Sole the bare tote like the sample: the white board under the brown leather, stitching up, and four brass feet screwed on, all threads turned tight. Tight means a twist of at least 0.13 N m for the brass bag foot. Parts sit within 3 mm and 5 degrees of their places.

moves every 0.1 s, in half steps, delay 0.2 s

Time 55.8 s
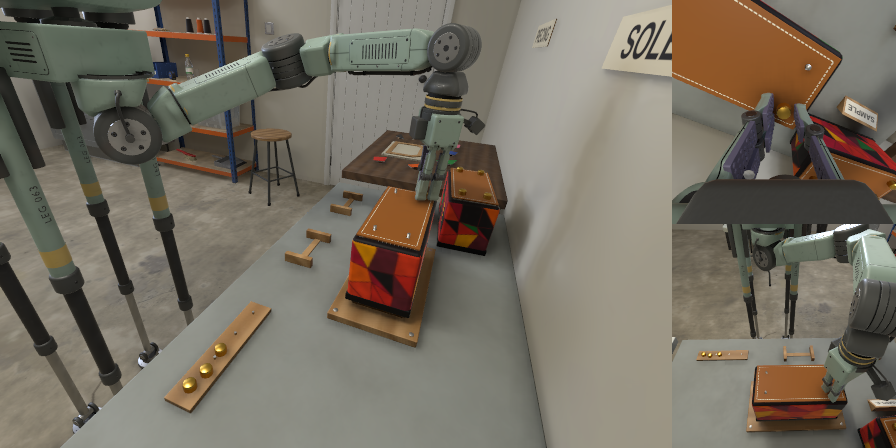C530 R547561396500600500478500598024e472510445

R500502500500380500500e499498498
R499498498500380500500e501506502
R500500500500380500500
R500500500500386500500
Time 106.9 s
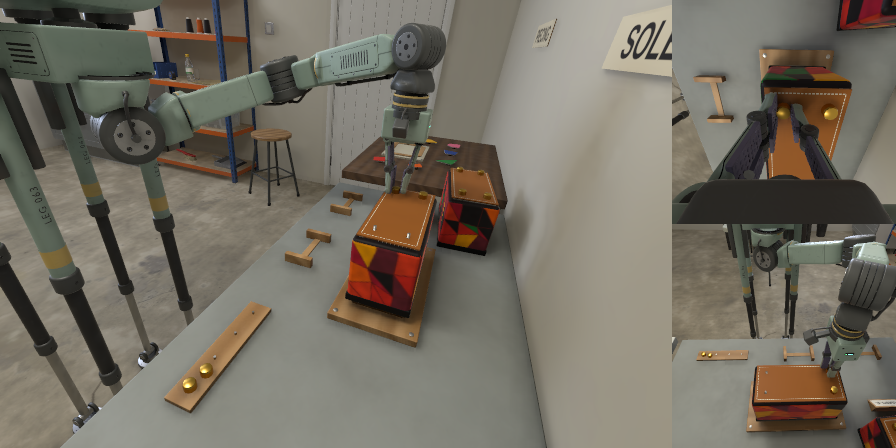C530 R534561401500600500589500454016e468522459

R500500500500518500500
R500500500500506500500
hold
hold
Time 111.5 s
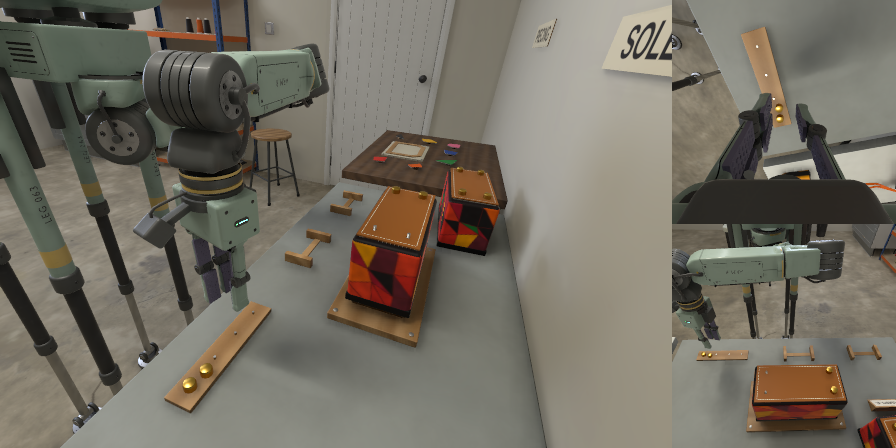C530 R466575327500600500583500444028e482515415

R471556466498478501500
R485546481498486501500
R494534494
R500518500
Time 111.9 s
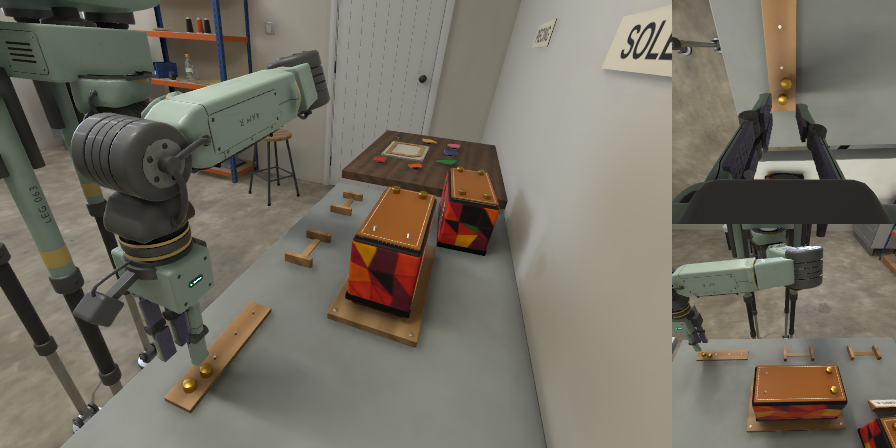C530 R456587316500600500593500462028e483517401

hold
hold
hold
hold
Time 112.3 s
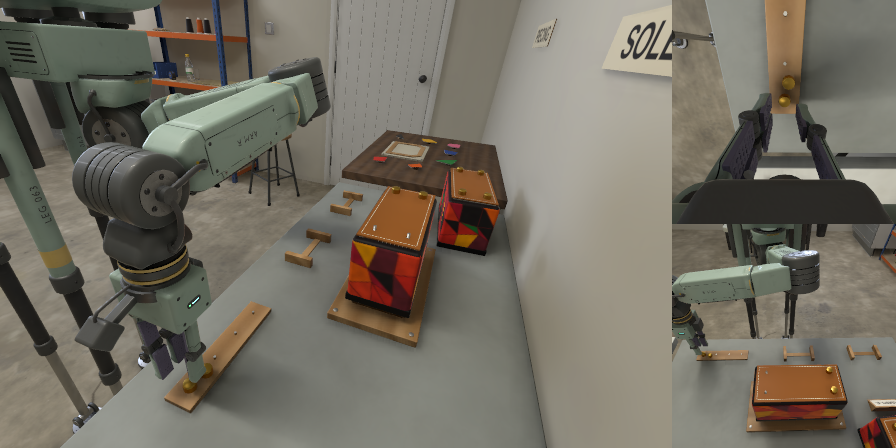C530 R455592315500600500593500464028e484519400

R500514500
R502528499
R502534499502500499500
R502528499
R500522500
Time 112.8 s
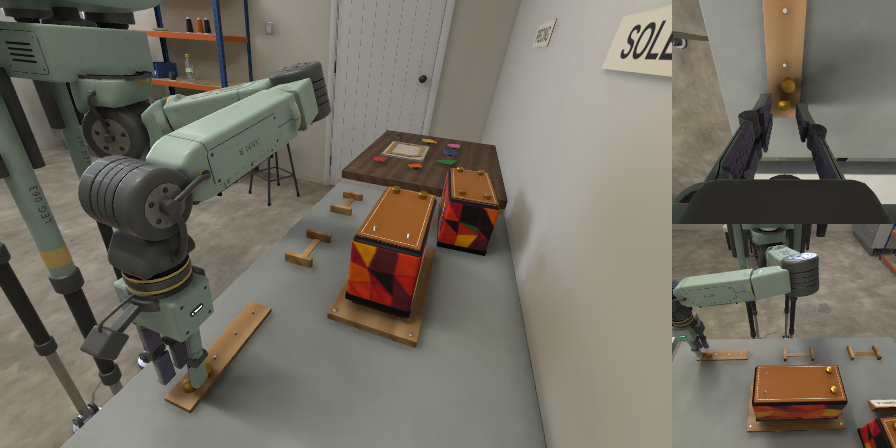C530 R455597315500600500593500464028e484521399

R498516501
R500508500
hold
R500500500
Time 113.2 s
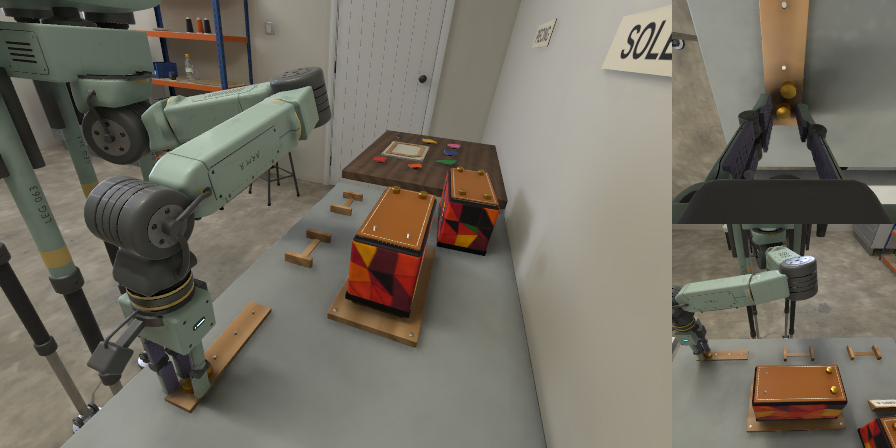C530 R455601315500600500593500464028e485523398

R500500500500500500484
hold
R500500500
hold
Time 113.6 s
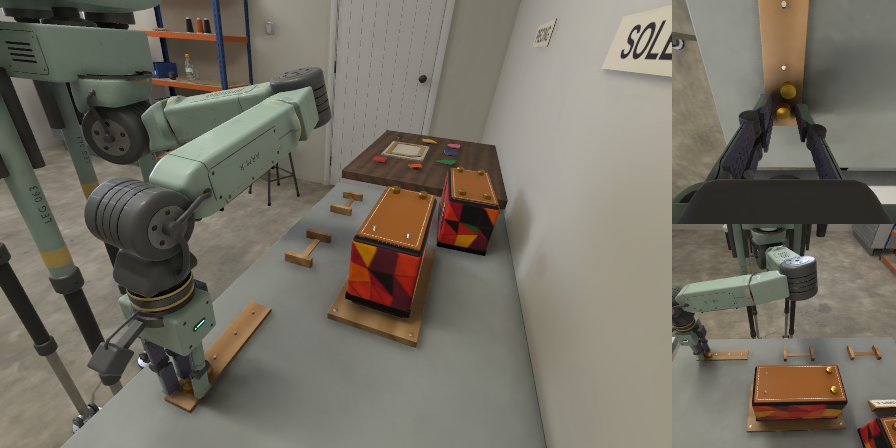C530 R455601315500600500593500464026e485523398

hold
hold
R500500500500500500495
hold
hold
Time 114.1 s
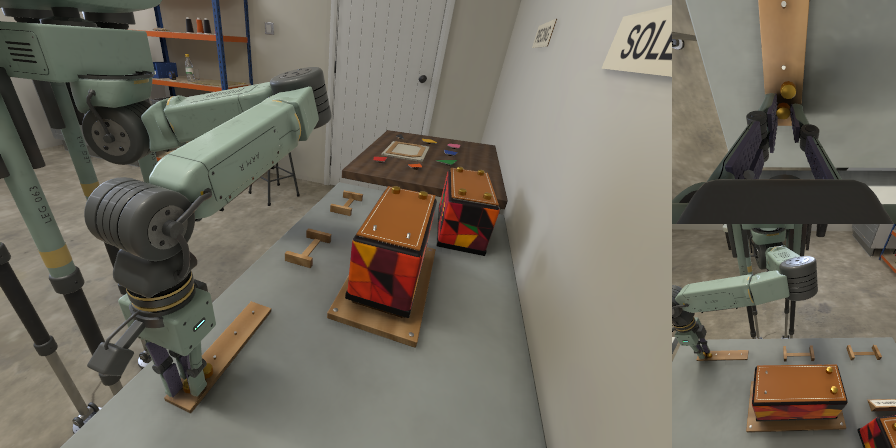C530 R455601315500600500593500464016e485523398

hold
hold
R500484500
R504466502
R518448511
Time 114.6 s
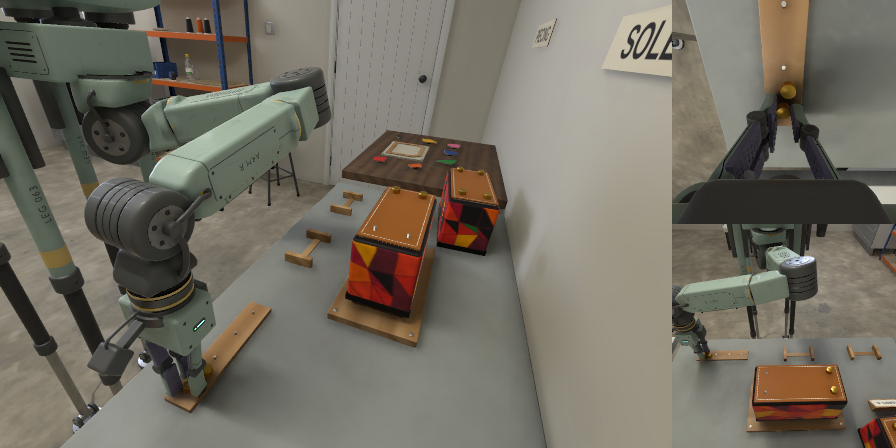C530 R455600315500600500593500464016e485523398

R532440516500496500500
R546436524500478500500
R554442529500458500500
R560442532500438500500e497492550
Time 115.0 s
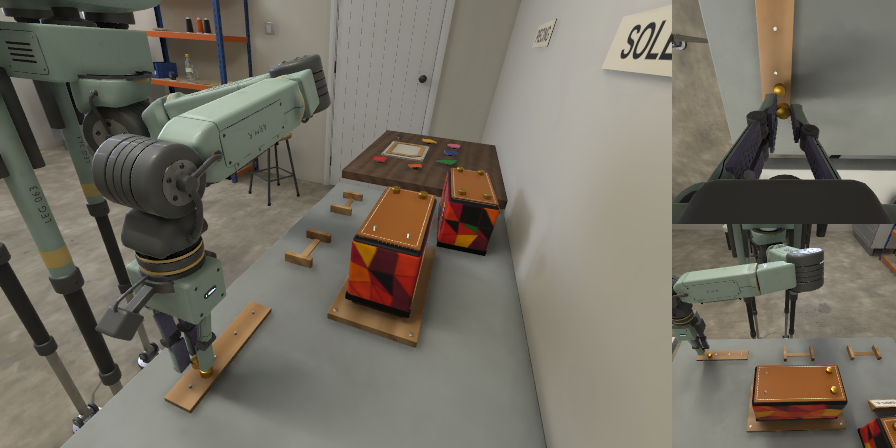C530 R461587318500600500596500470016e483517405

R561446534500424500500e498502545
R561450534500416500500e493490541
R563448533500410500500e494492534
R563446533502402499500e491484533
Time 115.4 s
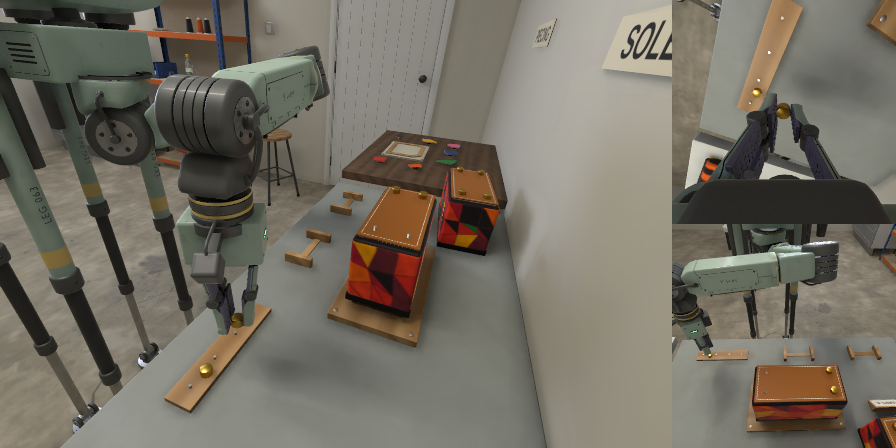C530 R473577324500600500599500515016e483515413

R563450533502398499500e491486528
R564448535500394500500e491488528
R562450536500394500500e486478524
R565454537500392500500e483470519
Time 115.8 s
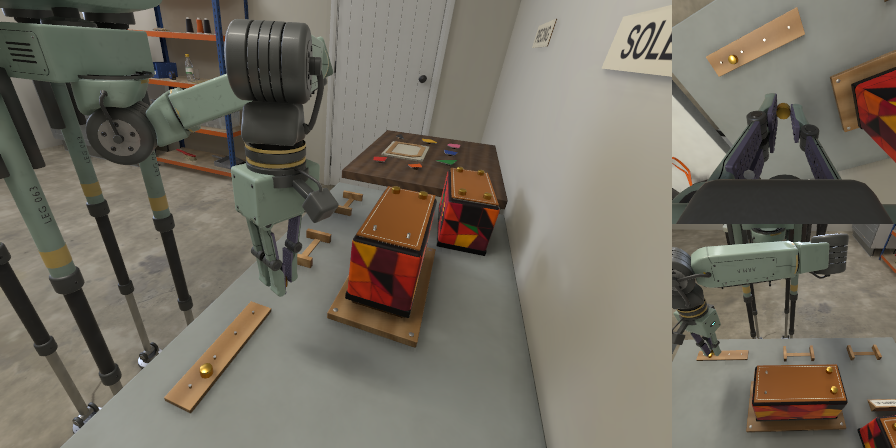C530 R486565332500600500563500578016e481512421

R567458536500390500500e491486517
R570468538500392500500e494490513
R576474539502392499500e488480511
R573482539502396499500e495492507
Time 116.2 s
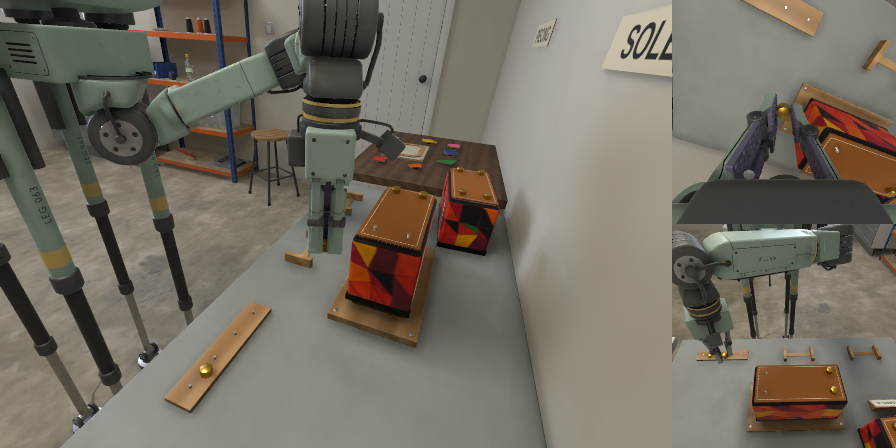C530 R503555341500600499476500597016e478508427

R570490538502396499500e501506506
R567498536500398500500e500502504
R560502532500404500500e497494502
R554502529501410497500
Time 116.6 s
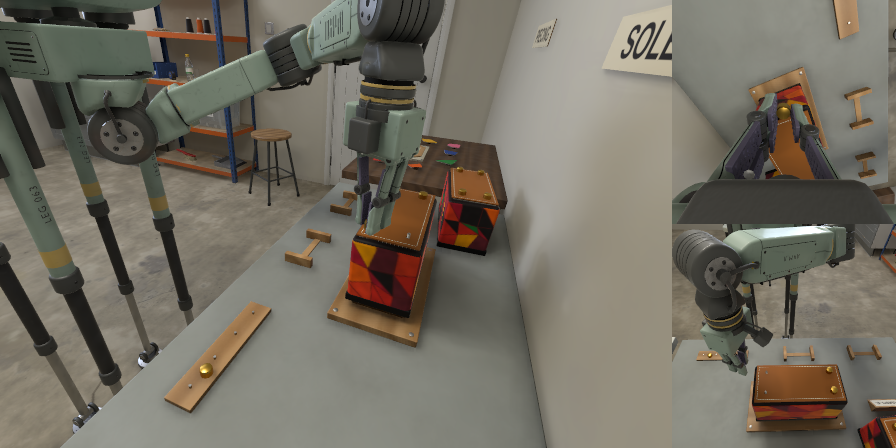C530 R516552348499600500421499561016e477507428

R547506526501420497500
R540510521500432500500
R532514516500448500500
R522518510500470500500
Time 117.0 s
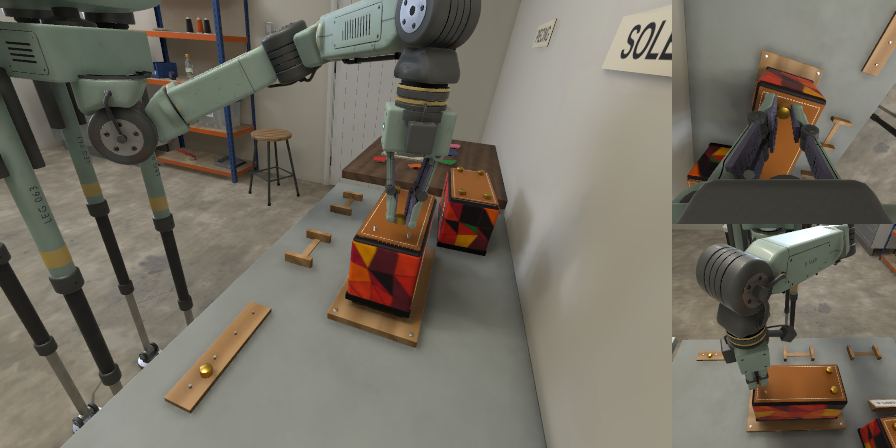C530 R527553354500600500400500501016e477505428

R511518507
R505516504502498499500
R501512502
R499506498
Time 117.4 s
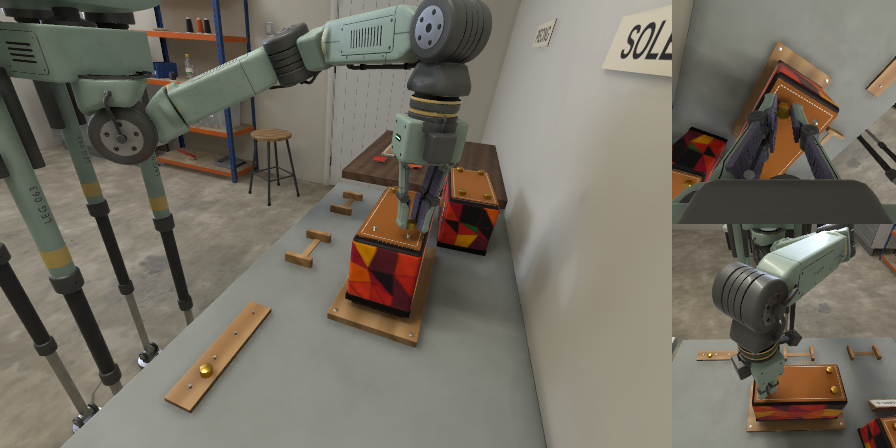C530 R532557356499600500402499482016e477506427

hold
hold
R500502500
R500506500
R500510500
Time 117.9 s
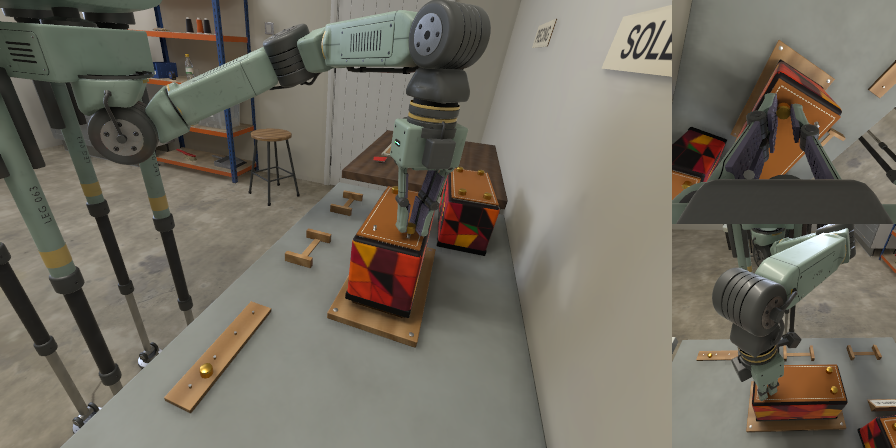C530 R532558356500600501402500482016e477507427

R500510500
R500508500
hold
hold
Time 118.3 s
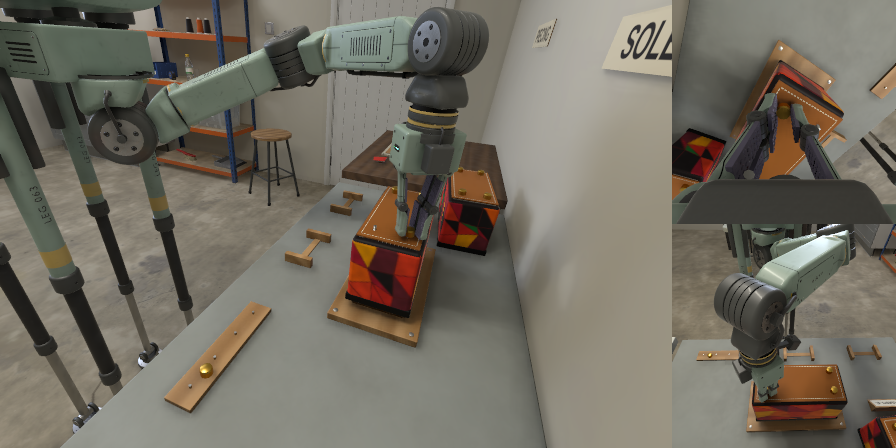C530 R532560356500600501402500482016e478508428

R500500500500530500500
R500500500500562500500
R500500500498592501500
R500500500498608501500
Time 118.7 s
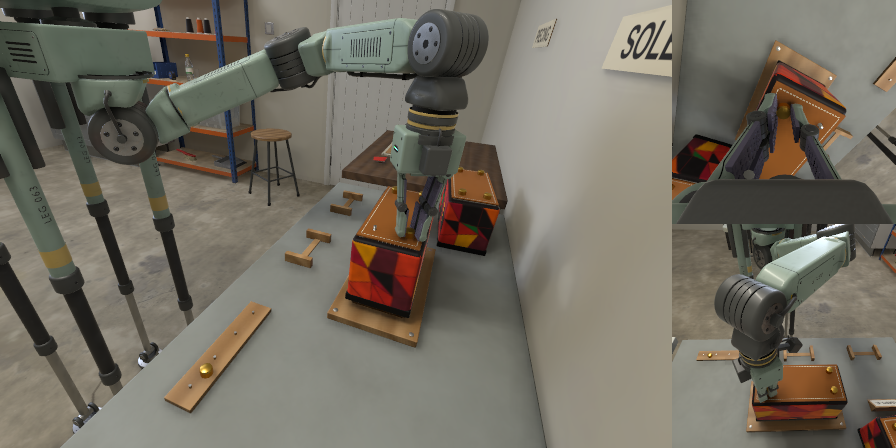C530 R532560356500600501400500497016e478508428

R500500500500620500500
R500500500499622498500
R500500500500620500500
R500500500500620500500
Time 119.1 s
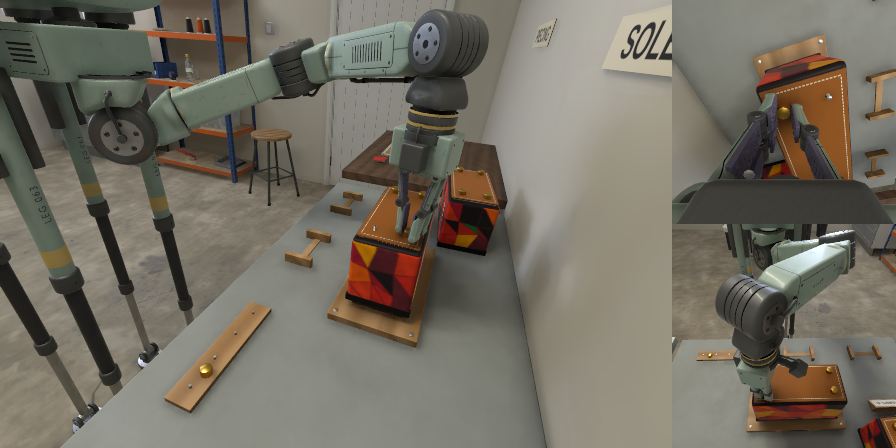C530 R532560356500600500437500578016e480513429

R500500500500620500500
R500500500498620501500
R500500500498620501500
R500500500500622500500
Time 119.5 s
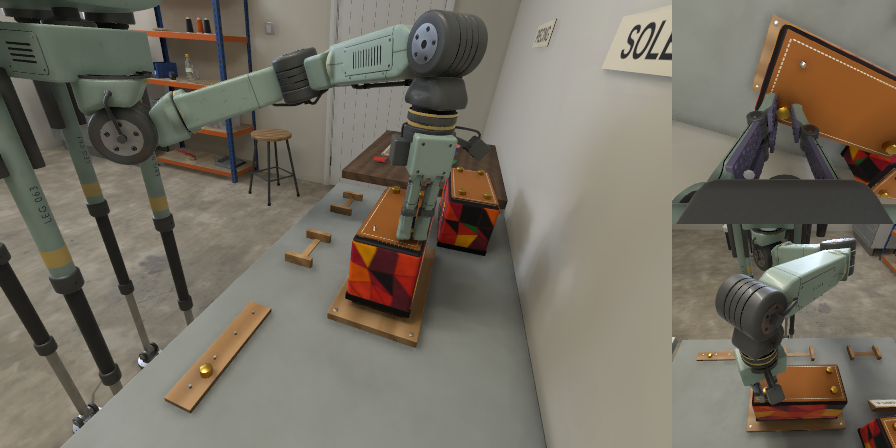C530 R532560356500600500510500600016e481516429

R500500500500620500500
R500500500500620500500e506522499
R499500498500620500500e502504496
R499500498500620500500e497490499
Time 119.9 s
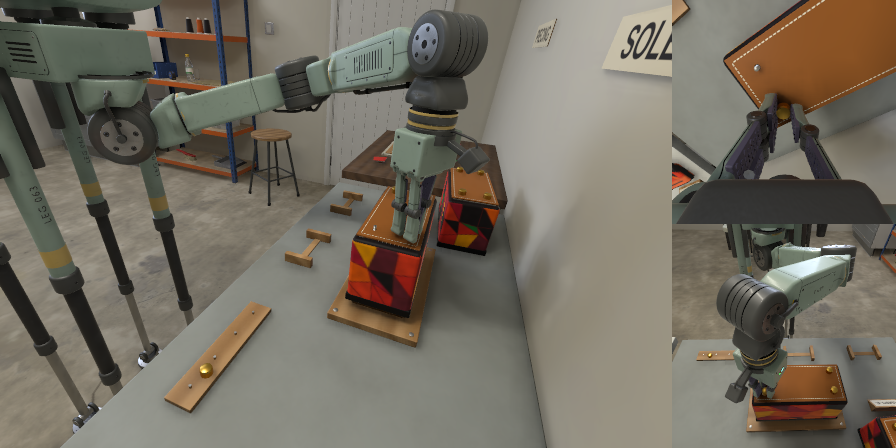C530 R532560356500600500584500554016e482519429

R499500498500620500500
R500500500500622500500
R499500498501620502500e501502497
R499500498500622500500e497490499
